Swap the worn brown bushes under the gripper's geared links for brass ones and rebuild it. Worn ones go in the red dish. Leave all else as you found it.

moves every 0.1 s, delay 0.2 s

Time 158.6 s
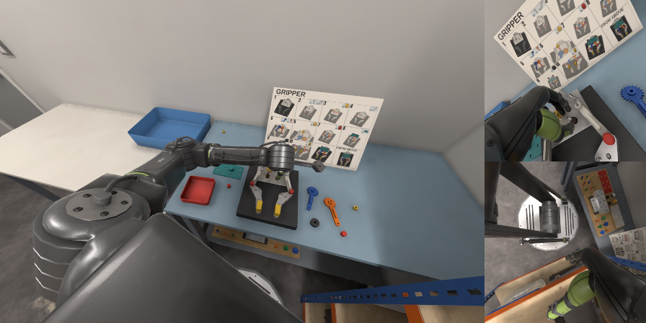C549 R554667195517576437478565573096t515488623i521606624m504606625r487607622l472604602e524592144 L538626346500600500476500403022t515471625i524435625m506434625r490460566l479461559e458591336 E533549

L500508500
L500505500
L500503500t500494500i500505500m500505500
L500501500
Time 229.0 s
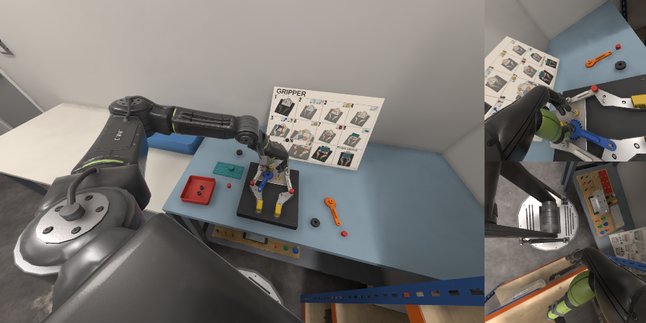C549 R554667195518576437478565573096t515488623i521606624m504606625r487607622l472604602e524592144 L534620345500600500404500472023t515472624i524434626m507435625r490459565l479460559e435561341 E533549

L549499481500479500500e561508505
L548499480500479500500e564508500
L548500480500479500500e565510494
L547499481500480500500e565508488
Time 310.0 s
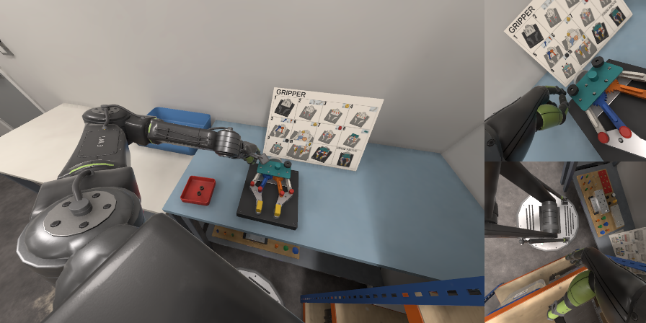C549 R554668195518576437478565573096t515488623i521606624m504606625r487607622l472604602e524592144 L509623354500600500452500412000t532422595i529390622m505460564r490462558l478462555e423564336 E533549

L530499486i505501500
L518499504i508505502
L498499525i504507502e491493498
L476499518i501502501e474488491
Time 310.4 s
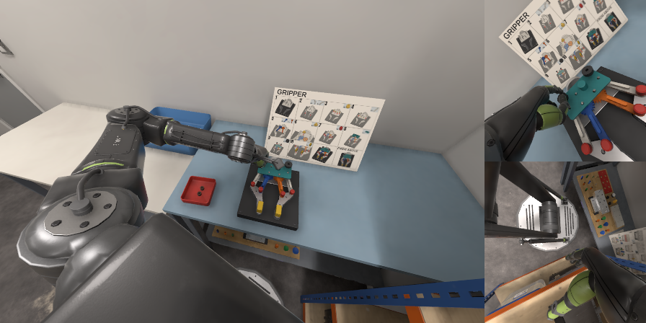C549 R554667194517576437478565573096t515488623i521606624m504606625r487607622l472604602e524592143 L519623348500600500453500412000t532422595i527385619m505460564r490462558l478462555e433566339 E533549

L466499498i499501500e467491486
L485500486
L513499484i499500500
L528500484
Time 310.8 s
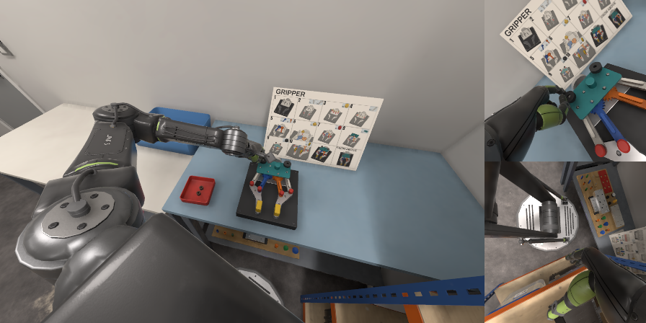C549 R554667195517576437478565573096t515488623i521606624m504606625r487607622l472604602e524592144 L511623354500600500452500412000t532422595i530391621m505460564r490462558l478462555e424563337 E533549

L531499486
L520499504i509505502
L499499525i505506503
L476499518i501502501
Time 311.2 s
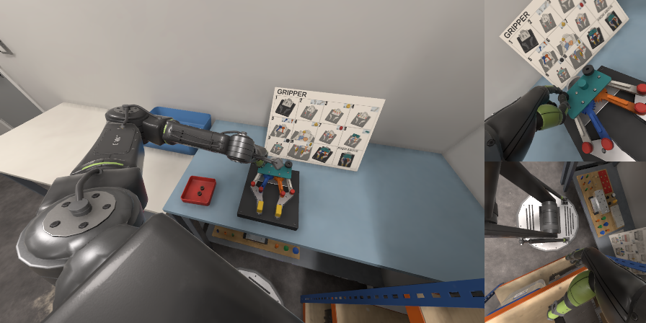C549 R554667194517576437478565573096t515488623i521606624m504606625r487607622l472604602e524592143 L519623348501600500454500411000t532422595i525384619m505460564r490462558l478462555e433566339 E533549

L466499498
L486499486i499500500
L514499484
L528500484e529506512
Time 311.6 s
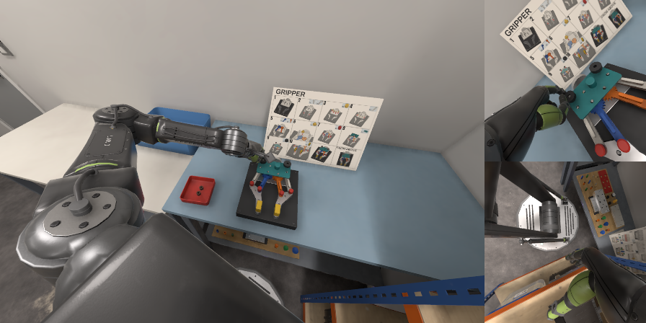C549 R554667195518576437478565573096t515488623i521606624m504606625r487607622l472604602e524592144 L510623353500600500453500412000t532422595i529391622m505460564r490462558l478462555e424564336 E533549

L531500486i503501500e530503512
L520499504
L499499525i504506502
L476499518i502502501
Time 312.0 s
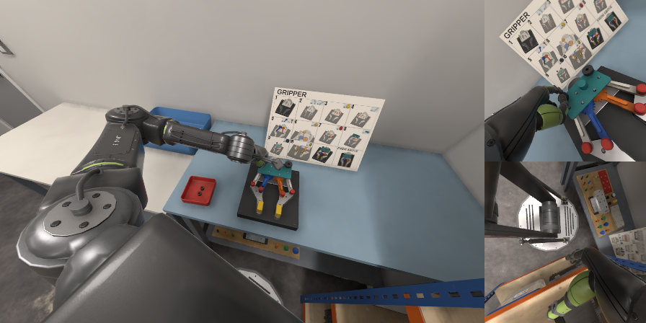C549 R554667194517576437478565573096t515488623i521606624m504606625r487607622l472604602e524592143 L519623348501600500453500412000t532422595i526384619m505460564r490462558l478462555e433566339 E533549

L466500498
L486500486
L513499484
L529499484
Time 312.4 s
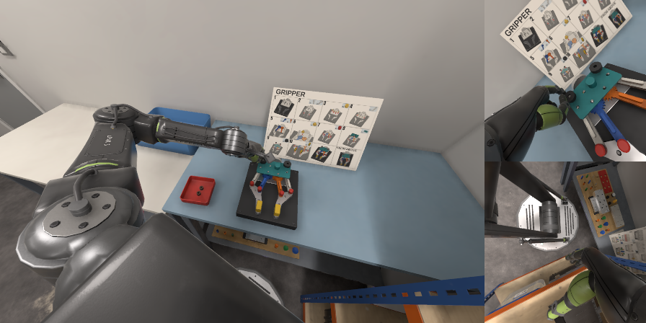C549 R554667195518576437478565573096t515488623i521606624m504606625r487607622l472604602e524592144 L510623353500600500452500412000t532422595i529390621m505460564r490462558l478462555e424564336 E533549

L532499486i503501500
L520499504i507505502
L498499525i504506502e493494498
L476499518i502502501e475489491
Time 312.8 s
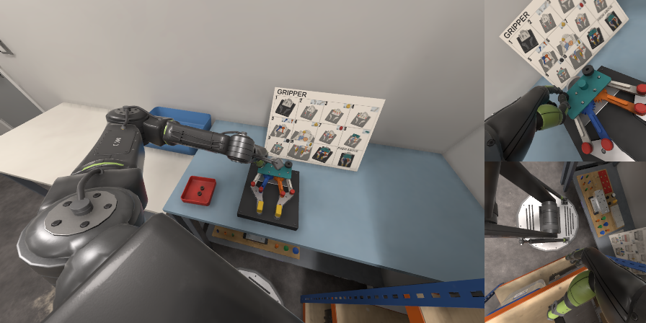C549 R554667194517576437478565573096t515488623i521606624m504606625r487607622l472604602e524592143 L519623348501600500454500411000t532422595i525384619m505460564r490462558l478462555e433566339 E533549

L467499498
L486499486
L513499484
L529500484
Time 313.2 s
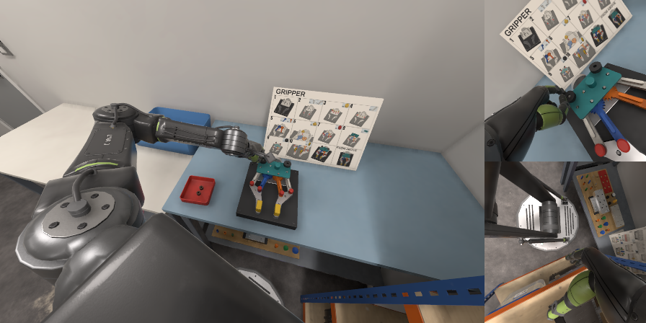C549 R554667195518576437478565573096t515488623i521606624m504606625r487607622l472604602e524592144 L511623354500600500452500412000t532422595i529390621m505460564r490462558l478462555e424563337 E533549

L532500486i503501500
L520499504i507505502
L498499525i504506502
L476499519
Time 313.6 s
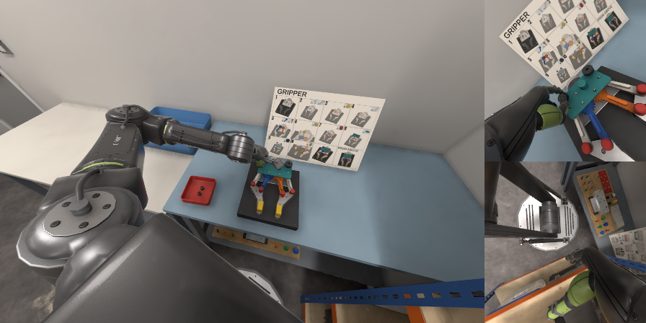C549 R554667194517576437478565573096t515488623i521606624m504606625r487607622l472604602e524592143 L519623348501600500453500411000t532422595i526384619m505460564r490462558l478462555e433566339 E533549

L466499498i501501500
L486499486
L514500484i499500500e515502507
L529500484
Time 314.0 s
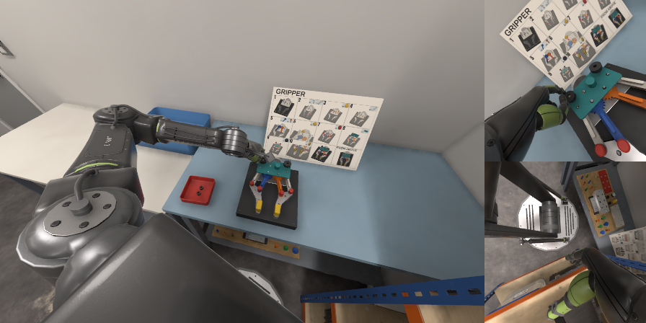C549 R554667195517576437478565573096t515488623i521606624m504606625r487607622l472604602e524592144 L511623354500600500452500412000t532422595i530391621m505460564r490462558l478462555e424564336 E533549

L532500487i502502501
L520499504i507504502
L497499524i505507503
L476499518i502502501
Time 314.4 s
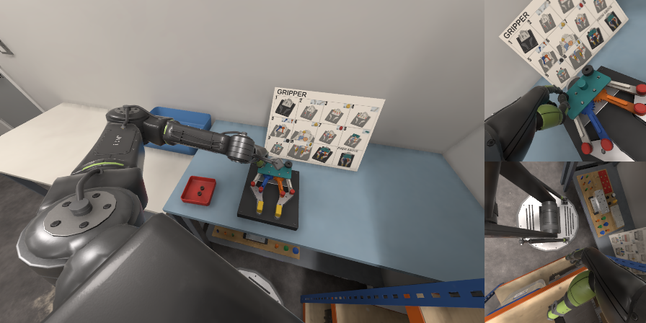C549 R554667194517576437478565573096t515488623i521606624m504606625r487607622l472604602e524592143 L519624348501600500453500412000t532422595i525385619m505460564r490462558l478462555e433566339 E533549

L467499499i500501500
L487499487
L513500484i500499500
L528500484i500500501e529506512
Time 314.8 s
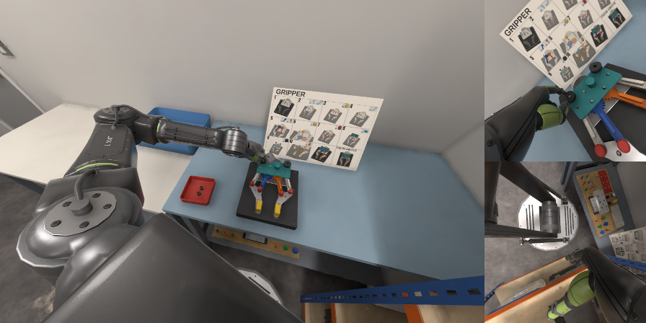C549 R554667195518576437478565573096t515488623i521606624m504606625r487607622l472604602e524592144 L511624354500600500452500412000t532422595i529391621m505460564r490462558l478462555e424564336 E533549

L531499486i503501501e530504512
L519499504e514499506
L497500525i504507502
L476499518i502502500
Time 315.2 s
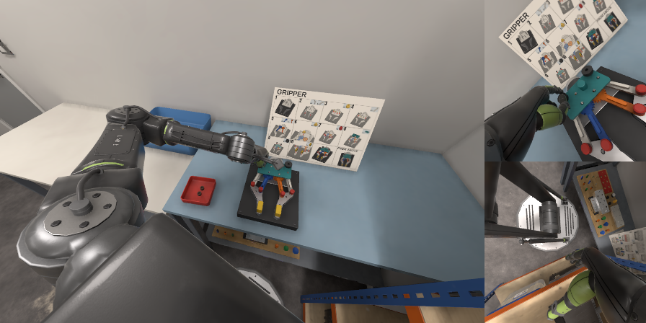C549 R554667194517576437478565573096t515488623i521606624m504606625r487607622l472604602e524592143 L519623348501600500453500412000t532422595i526385620m505460564r490462558l478462555e433566339 E533549

L467499499i501500500
L486500487
L513500484
L529500484
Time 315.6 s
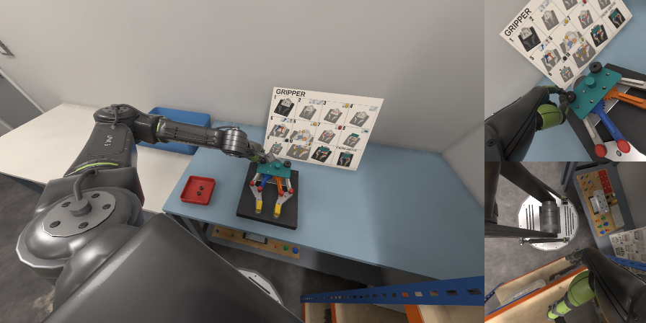C549 R554667195518576437478565573096t515488623i521606624m504606625r487607622l472604602e524592144 L511623354500600500452500412000t532422595i529391621m505460564r490462558l478462555e424564336 E533549

L531499486i503502500
L519499504i506506502
L497499525i504506502e493493498
L476499518i502501501e475489491
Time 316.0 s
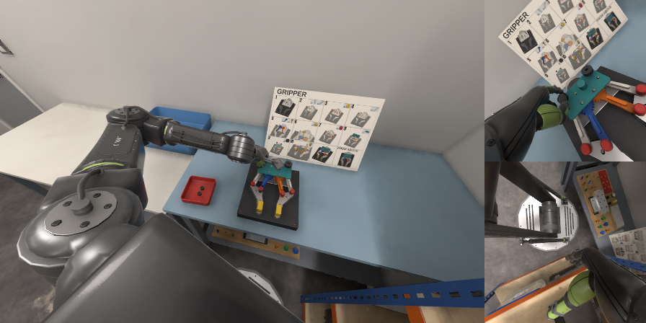C549 R554667194517576437478565573096t515488623i521606624m504606625r487607622l472604602e524592143 L519624348501600500453500412000t532422595i526385619m505460564r490462558l478462555e433566339 E533549

L467499499
L487499487i499500500
L513499484
L528500484
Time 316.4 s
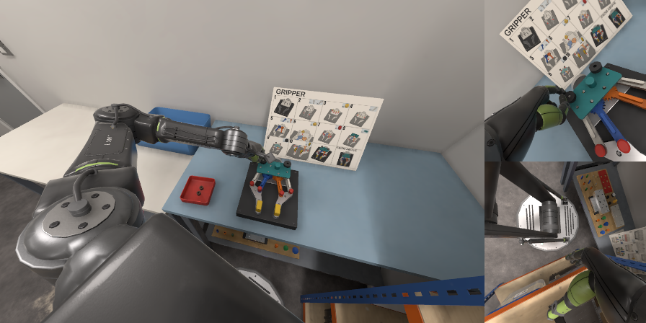C549 R554667195518576437478565573096t515488623i521606624m504606625r487607622l472604602e524592144 L511624354500600500452500412000t532422595i530390621m505460564r490462558l478462555e424563337 E533549

L532499486
L521499503i511504502
L500500522i508506502
L477498518i501502501
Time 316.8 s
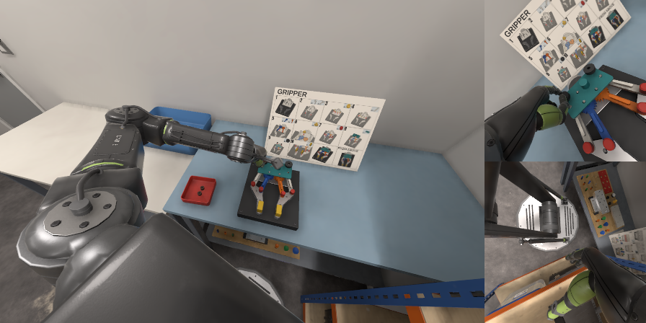C549 R555667194518576437478565573096t515488623i521606624m504606625r487607622l472604602e525592143 L519623349501600500454501411000t532422595i523384618m505460564r490462558l478462555e433566339 E533549

L465499500i499500500
L475499494
hold
hold
